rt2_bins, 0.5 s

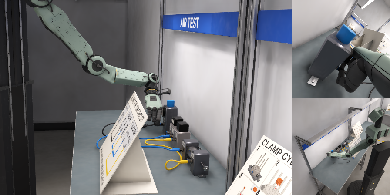R 535 320 41, 8 -15 -99, 43 -89 17, 0, tips 22 44 127, 25 67 131, 8 54 75, -13 52 68. Base. Camera 1142 -1322 565, -37 91 -21, 92 38 3

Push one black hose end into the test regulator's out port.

0 129 129 129 128 128 128 255 125 116 135 125 141 138 128 128 128 128 128 128 128 128 128
